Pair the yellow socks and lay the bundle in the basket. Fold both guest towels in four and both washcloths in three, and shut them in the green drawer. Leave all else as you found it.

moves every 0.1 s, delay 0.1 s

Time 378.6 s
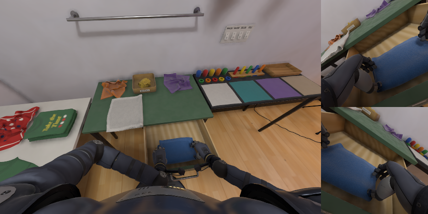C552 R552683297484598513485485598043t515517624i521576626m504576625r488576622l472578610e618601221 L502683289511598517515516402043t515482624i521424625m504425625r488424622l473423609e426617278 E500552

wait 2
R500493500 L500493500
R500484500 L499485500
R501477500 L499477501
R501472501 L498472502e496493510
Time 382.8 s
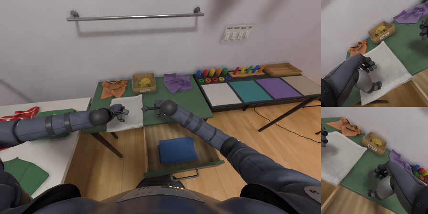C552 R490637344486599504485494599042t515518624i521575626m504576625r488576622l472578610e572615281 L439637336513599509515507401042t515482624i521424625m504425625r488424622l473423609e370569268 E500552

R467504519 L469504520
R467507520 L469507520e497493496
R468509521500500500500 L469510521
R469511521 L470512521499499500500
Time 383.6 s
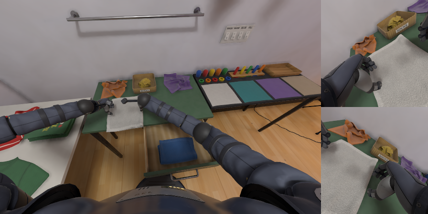C552 R461647362486599503485495599042t515518624i521575626m504576625r488576622l472578610e542603295 L412647354514599507516505401042t515482624i521424625m504425625r488424622l473423609e368566266 E500552

R489515511e487486508 L489515511500500501500
R492515507500500500500e489489507 L493515507
R494513505e492491505 L496513505
R497509503e495493503 L497509503500500500500
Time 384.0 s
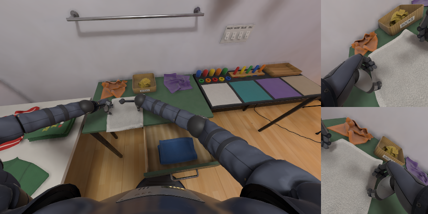C552 R457652366486599502485496599042t515518624i521575626m504576625r488576622l472578610e537598297 L409652358513599507515505401042t515482624i521424625m504425625r488424622l473423609e370568269 E500552

R499505502e497495502 L499505502
Re499498501 L500502501
R500500500
R500500500
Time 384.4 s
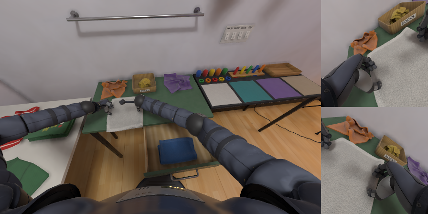C552 R456655367486599502485495599042t515518624i521575626m504576625r488576622l472578610e536596298 L408655359513599507515505401042t515482624i521424625m504425625r488424622l473423609e371569270 E500552

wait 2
R500502500 L500502499
R500504500e500497502 L500504499
R500506499e501496503 L500506500
R501506500e500497502 L500507501
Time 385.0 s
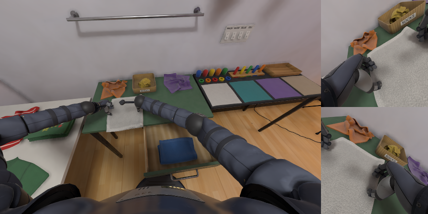C552 R456656366486599502485495599042t515518624i521575626m504576625r488576622l472578610e535596299 L408656359513599507515505401042t515482624i521424625m504425625r488424622l473423609e371570270 E500552

R501507500e499497501 L500507500
R500507500e498497501 L501507500
R500506500e498498501 L501506500
R500506500m500499501e499498501 L500506500
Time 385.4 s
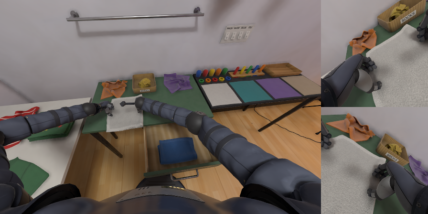C552 R456659367486599502485495599042t515518624i521575626m504576625r488576622l472578610e535594300 L408659359513599507515505401042t515482624i521424625m504425625r488424622l473423609e372571271 E500552

Re499499500 Lt501500500
hold
hold
hold
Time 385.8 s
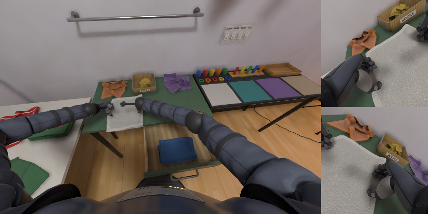C552 R456659367486599503485495599042t515518624i521575626m504575625r488576622l472578610e534593301 L408659359513599507515505401042t514482624i521424625m504425625r488424622l473423609e372572272 E500552

Rt501504501i500495500m500495500r500496500l500497500 Lt501497500i500504500m500504500r500505500l500505500
Rt501504500i500494500r500495500l500496500 Lt501496500i500505500
Rt500505500i500494500m500495500r500495500 Li500505500m500504500r500506500l500505500
Rt500506500i500493500m500495500r500495500l500496500 Lt501496500i500505500m500504500r500506500l500505500
Ri500494500m500495500r500495500l500495500 Li500505500m500504500r500506500l500505500
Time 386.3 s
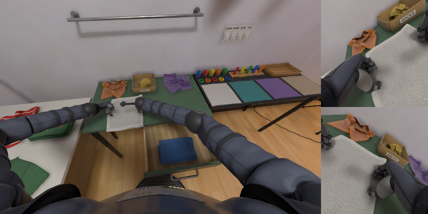C552 R456659367486599503485495599036t515520624i521570626m504571625r488571622l472574610e534593301 L408659359513599507515505401037t514480624i521429625m504428625r488429622l472427609e372572272 E500552

Rt500505500i500493500m500495500r500495500 Lt501496500i500505500m500504500r500506500l500505500
Rt500506500i500493500m500495500r500495500l500495500 Lt500501500i500506500m500504500r500506500l500505500
Rt500507499i500492499m500495500r500495500l500495500 Li500506500m500504501r500506500l500505500
Rt500507499i500492499m500495500r500495500l500494500 L499505500i500506499m500504500r500506500l500505500
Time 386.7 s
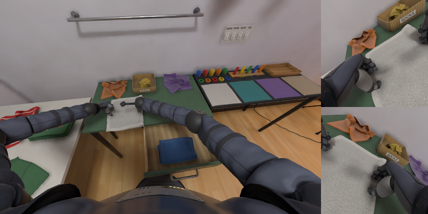C552 R456659367485599503485495599027t515523625i521564626m504566625r488565622l472569610e534593301 L408659359513599507515505401031t515479624i521434626m504433625r488437622l472434609e372572272 E500552

Rt500503499i500492499m500495500r500495500l501494500 Li500506499m500505500r500506500l500505500
Ri500493499m500495500r500495500l501494500 Li500506500m500505500r500506500l500505500
Ri500496499m500495500r500495500l500494500 Lm500504500r500506500l500505500
Ri500499499m500495500r500495500l500494500 Li500505500m500504500r500506499l500505500
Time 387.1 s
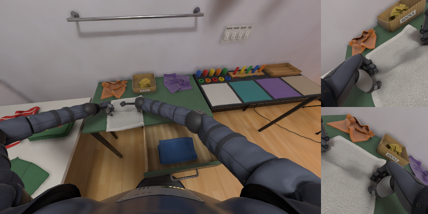C552 R456659367485599503485495599019t515525624i521557626m504561625r488559622l473561610e534593301 L408659359513599507515505401026t515480624i521440625m504439625r488444622l472440609e372572271 E500552

Rm500495500r500495500l500494500 Li500506499m500504500r500506499l500505500
Rm500495500r500494500l500494500 Li500506500m500504501r500505500l501505500
Rm500495500r500494500l500494499 Li500506500m500504501l501505500
Rm500495500r500495500 Li500506499m500505500r500502500l500505500
